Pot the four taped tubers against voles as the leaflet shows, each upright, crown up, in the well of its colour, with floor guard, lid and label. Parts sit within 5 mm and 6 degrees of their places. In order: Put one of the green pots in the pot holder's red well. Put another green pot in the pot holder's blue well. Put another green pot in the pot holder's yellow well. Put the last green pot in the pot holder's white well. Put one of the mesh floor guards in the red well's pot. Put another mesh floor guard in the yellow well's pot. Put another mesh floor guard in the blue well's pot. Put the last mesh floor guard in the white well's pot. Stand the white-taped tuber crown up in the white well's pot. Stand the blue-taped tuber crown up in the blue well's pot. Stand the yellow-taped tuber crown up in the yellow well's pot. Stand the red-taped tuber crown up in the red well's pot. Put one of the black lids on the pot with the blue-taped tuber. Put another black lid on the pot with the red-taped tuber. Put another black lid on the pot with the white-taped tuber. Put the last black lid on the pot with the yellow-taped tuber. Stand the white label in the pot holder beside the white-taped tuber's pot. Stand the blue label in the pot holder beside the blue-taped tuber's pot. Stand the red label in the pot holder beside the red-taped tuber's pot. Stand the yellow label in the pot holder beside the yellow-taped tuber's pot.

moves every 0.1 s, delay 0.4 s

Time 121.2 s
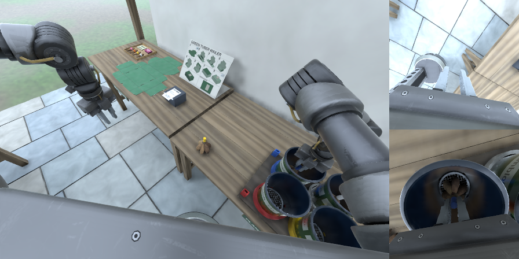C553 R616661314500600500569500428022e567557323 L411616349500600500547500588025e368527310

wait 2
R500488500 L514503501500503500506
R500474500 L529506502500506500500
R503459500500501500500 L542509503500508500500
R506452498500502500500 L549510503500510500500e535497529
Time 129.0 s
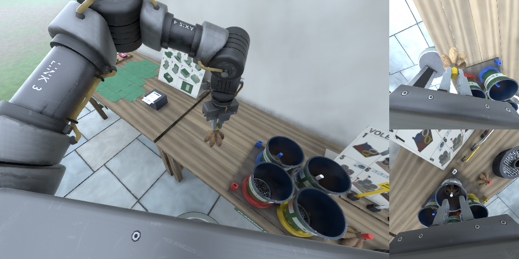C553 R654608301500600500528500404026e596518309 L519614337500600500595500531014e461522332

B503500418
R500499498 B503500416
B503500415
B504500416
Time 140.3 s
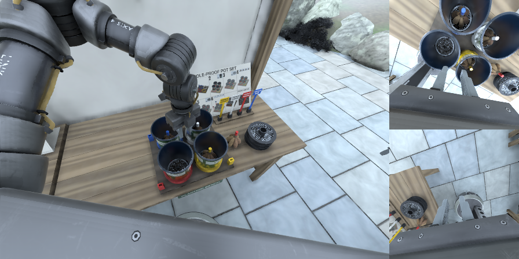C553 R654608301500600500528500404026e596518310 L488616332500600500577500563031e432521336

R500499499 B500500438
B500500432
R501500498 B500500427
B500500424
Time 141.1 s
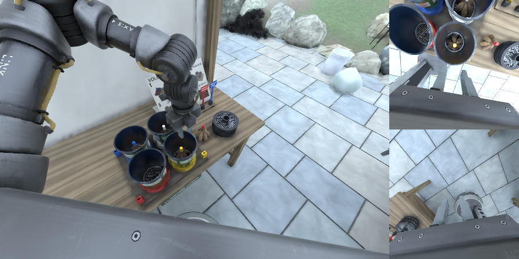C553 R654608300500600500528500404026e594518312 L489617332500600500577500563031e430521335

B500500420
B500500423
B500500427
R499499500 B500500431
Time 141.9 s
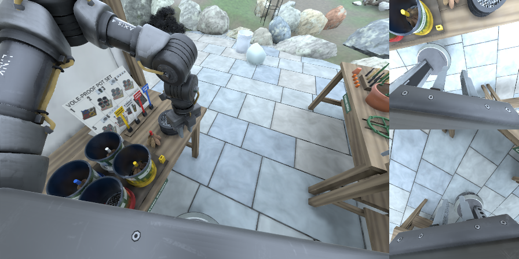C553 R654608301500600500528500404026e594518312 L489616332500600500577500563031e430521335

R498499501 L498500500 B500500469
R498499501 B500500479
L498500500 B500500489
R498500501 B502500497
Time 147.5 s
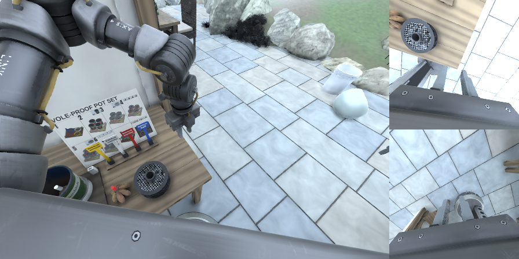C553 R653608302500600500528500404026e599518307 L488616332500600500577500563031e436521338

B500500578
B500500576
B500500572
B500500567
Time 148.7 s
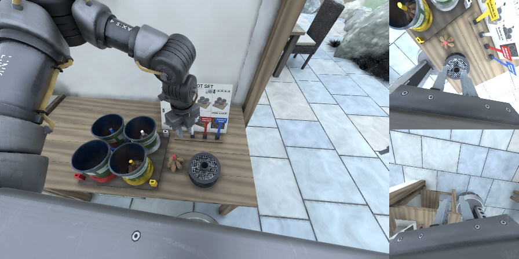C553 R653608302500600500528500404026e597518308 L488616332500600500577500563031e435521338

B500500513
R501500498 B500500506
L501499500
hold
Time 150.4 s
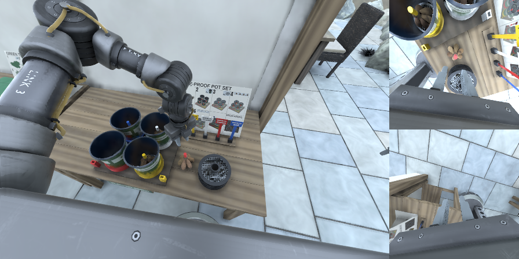C553 R653608301500600500528500404026e596518310 L484635332500600500577500564031e432536340

L500512500
hold
hold
hold
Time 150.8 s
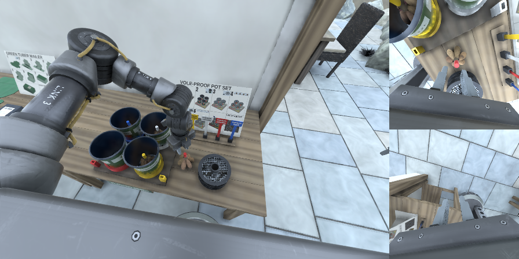C553 R653608301500600500528500404026e596518310 L484651332500600500577501564031e434549342

L502507501
L505515502
L505520501500499500500
L504520501
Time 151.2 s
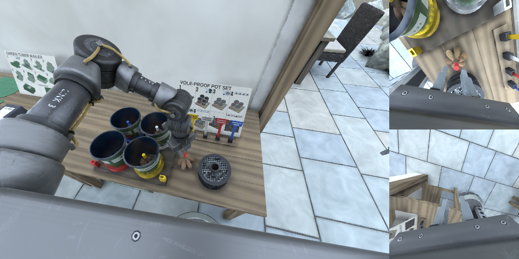C553 R653608301500600500528500404026e596518310 L484655332500600500577500564031e435551342

L502517500
L500513500501500500468
L499507500
hold
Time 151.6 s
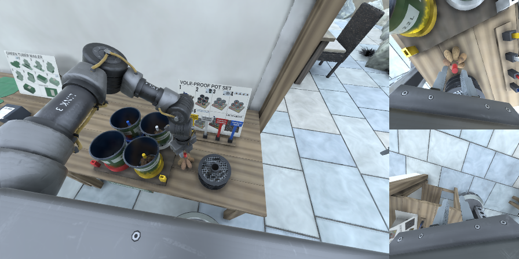C553 R653608301500600500528500404026e596518310 L486662333500600500576500565031e437556342

hold
hold
hold
L500489500
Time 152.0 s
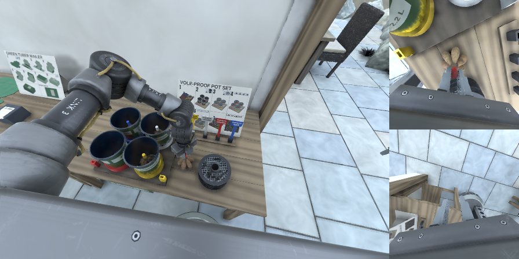C553 R653608301500600500528500404026e596518310 L486666333500600501576500565015e438561342

L500475500
L498460500e493466501
L497450500e489460500
L493446500e485457498
L489448500499500500500e483457495
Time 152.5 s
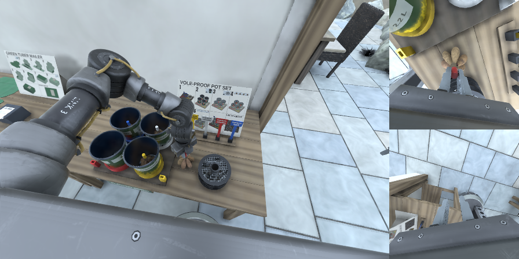C553 R653608301500600500528500404026e596518310 L486663333500600501576500565015e437559342

L483449501
L478451501
L471454502
L465459502
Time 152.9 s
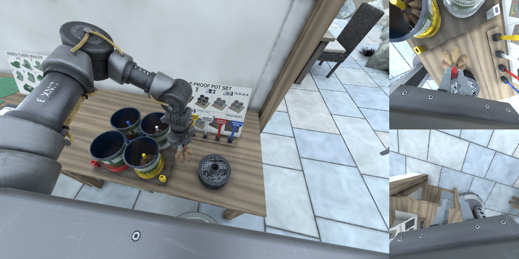C553 R653608301500600500528500404026e596518310 L483643333500600501576499565015e433545342

L459465502
L455470503e452478479
L452477503e451483477
L450481503e450490475
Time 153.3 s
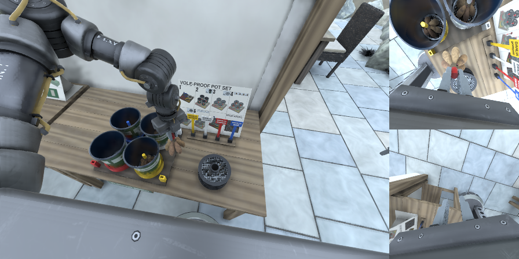C553 R653608301500600500528500404026e596518310 L473623334500600500576500565015e421528338

L448487503e450497473
L447491503e451502472
L446494503e453505470
L446495504
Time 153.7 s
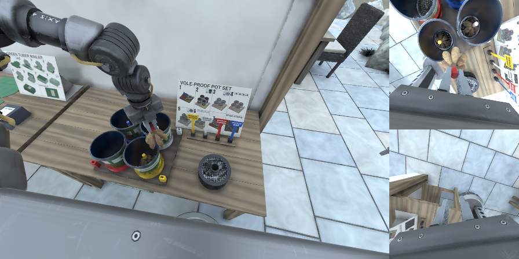C553 R653608301500600500528500404026e596518310 L454612335500600500576500565015e400519329

L447498503
L446500503
L446503503
L447508504e471516471
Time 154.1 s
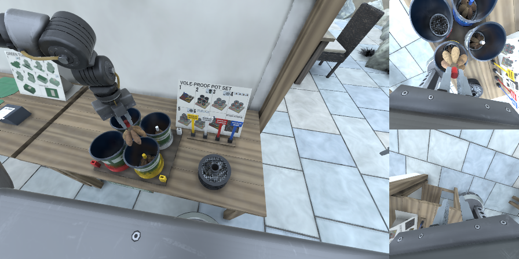C553 R653608301500600500528500404026e596518310 L431608336501600500576499565015e379519317

L452516503
L460523503
L475526502
L489523501
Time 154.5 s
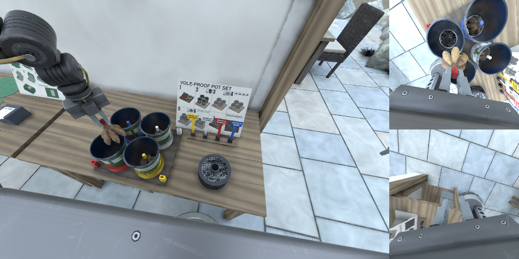C553 R653608301500600500528500404026e596518310 L409608338501600500576499565015e363526304

L498513501
L501503500500501500500
hold
L500499499500500500500
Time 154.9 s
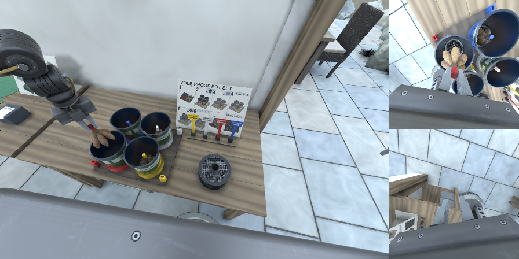C553 R654608301500600500528500404026e597518310 L394618339501600500576500565015e355534296

L500501500
L501509500
L502519500
L502530500501500501500
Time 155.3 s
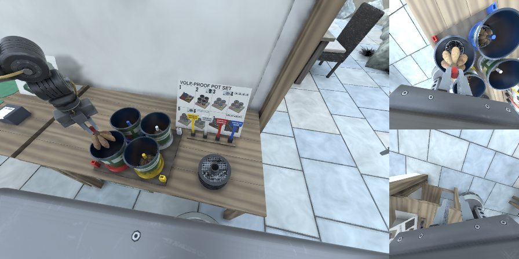C553 R653608301500600500528500404026e596518310 L394620339500600500577500564015e354535296

L501539500
L500545499
L500546500e502529508
L500546500e503531508
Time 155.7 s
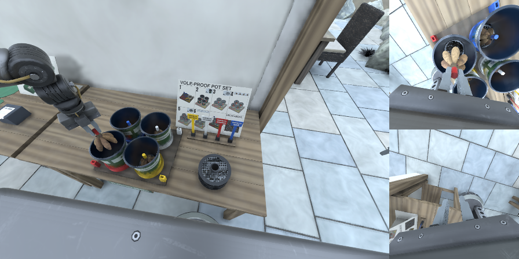C553 R653608301500600500528500404026e596518310 L395626339500600500577500564015e355537297

L500545499e502530506
L500536500
L500527500
L500516500
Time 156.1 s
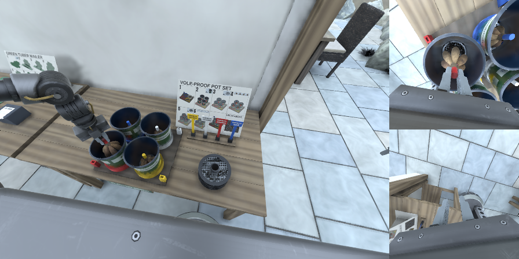C553 R653608301500600500528500404026e596518310 L395642339499600500577500564015e356546301

L500509499500500500515
L500503499500500500511
hold
L500500500
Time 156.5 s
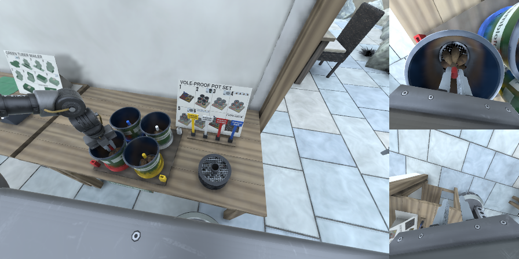C553 R653607301500600500528500404026e596518310 L395659339499600500577500564015e358555304

hold
hold
hold
hold
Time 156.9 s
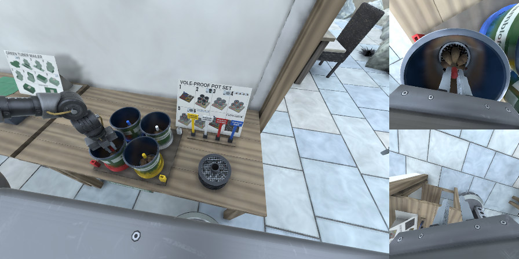C553 R653608301500600500528500404026e596518310 L395661338500600500577500564015e358556304

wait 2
L501486500
L502470500500500500536
L508457498
L515452496
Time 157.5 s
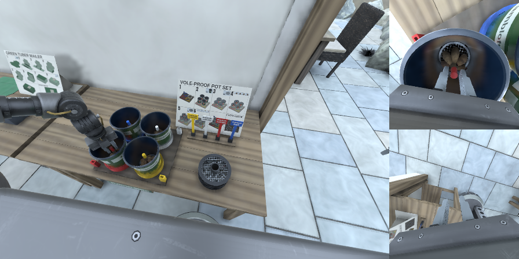C553 R653608301500600500528500404026e596518310 L395661339499600500577500564026e358556305

L527453495
L537459494e513478516
L546469493e521478525
L551478491e531474532
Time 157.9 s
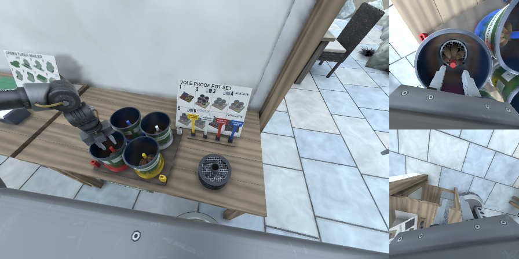C553 R653608301500600500528500404026e596518310 L397647338500600501577500564047e357552302

L555487490e538477536
L556492490e541483536
L557497489e546490536
L556500490
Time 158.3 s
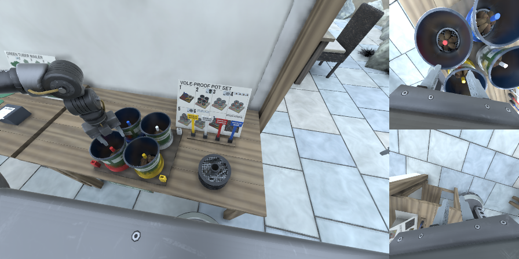C553 R654608301500600500528500404026e596518310 L413632336500600501577500564062e361544308

L557503490
L556506490
L556507490500500499500
L555508490e559504520
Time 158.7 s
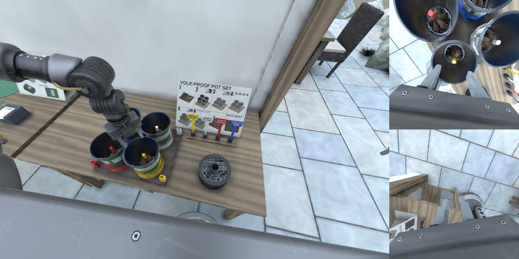C553 R653608301500600500528500404026e596518310 L437629331499600501577500564062e379536323

L556509490e562504516
L556510490
L555510490
L555511490
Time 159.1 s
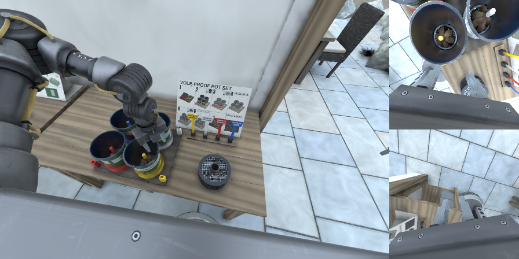C553 R653608301500600500528500404026e596518310 L460632327499600500576500564062e404537336

L554513490
L554515490
L553518491500500499500e554515492
L551522491
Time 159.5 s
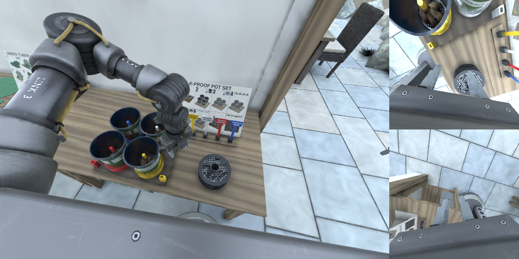C553 R653608301500600500528500404026e596518310 L484636323499600500576500564062e430540341

L546528492
L539532493
L525531496
L510526499e509525495
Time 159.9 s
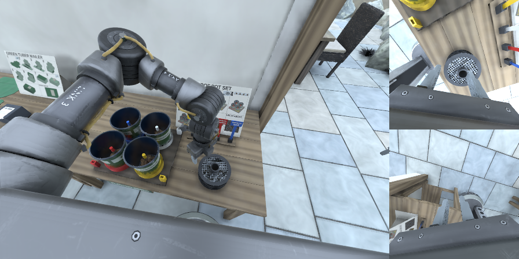C553 R653608301500600500528500404026e596518310 L507644319500600500576500565062e454547340

L501515500
hold
L499501500
hold
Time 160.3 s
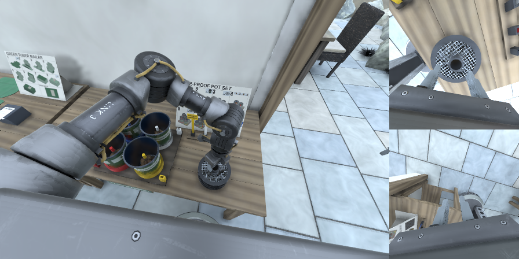C553 R653608301500600500528500404026e596518310 L521656316500600500576500564062e470558335

L500501500
L501506501
L501513502
L501517502
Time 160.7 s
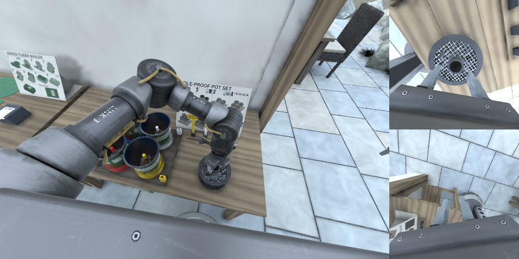C553 R653608301500600500528500404026e596518310 L521659316500600500576500564062e471562334

L501518502
L500515501500500500500
L500510500500500500466
L500505499
